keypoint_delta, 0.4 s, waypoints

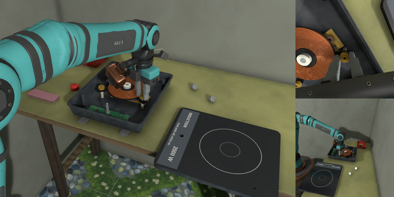R -10 578 805, 0 100 0, 73 0 -69, 22. Base. Camera 639, 1 59 80, 100 -1 0

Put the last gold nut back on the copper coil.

R499505500518500485486500515 B500500500
